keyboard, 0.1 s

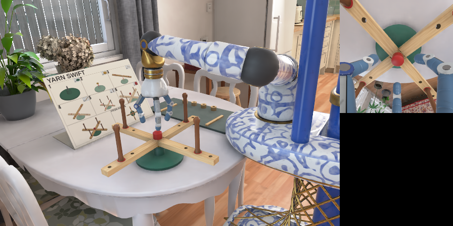R -69 358 834, -4 100 -2, 94 3 -34, 76, tips 0 -46 146, 41 23 146, -38 24 147. Base. Camera 499, -2 37 93, 100 6 0

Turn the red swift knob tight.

> r7 w1 q4 j2 z4
